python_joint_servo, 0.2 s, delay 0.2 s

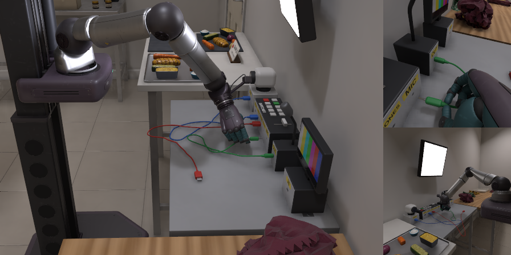R joints 31 75 45 94 62 -71 -3, 619 -104 830, 48 -2 -88, -4 -100 0, 0, tips 17 36 107, 19 53 108, 7 44 67, -10 41 60, -22 41 54. Torso joints 744. Base. Camera 371 -1280 1518, 4 88 -47, 100 -4 1
arm.servo_j([0.547, 1.306, 0.783, 1.649, 1.076, -1.247, -0.052])
arm.gripper.move(0.000)
arm.move_thumb(0.017, 0.036, 0.107)
arm.move_index(0.019, 0.053, 0.108)
arm.move_middle(0.007, 0.044, 0.067)
arm.move_ring(-0.010, 0.041, 0.060)
arm.move_little(-0.022, 0.041, 0.054)
torso.move(0.744)
base.move(0.000, 0.000, 0.000)

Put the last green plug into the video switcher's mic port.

arm.servo_j([0.524, 1.319, 0.790, 1.598, 1.110, -1.273, -0.048])
arm.move_thumb(0.017, 0.039, 0.105)
arm.move_index(0.019, 0.050, 0.106)
arm.move_ring(-0.010, 0.042, 0.060)
